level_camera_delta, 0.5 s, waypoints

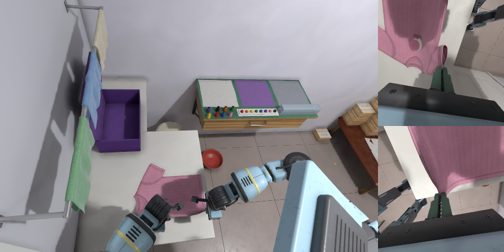R 231 1051 256, -1 100 1, -12 -1 99, 4. L 1 979 192, -1 100 2, 12 2 -99, 3. Base. Camera 1139, 11 82 56, 99 -13 0

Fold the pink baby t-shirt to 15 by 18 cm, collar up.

R498417475503501500502 L496411499505500500497 B500500500
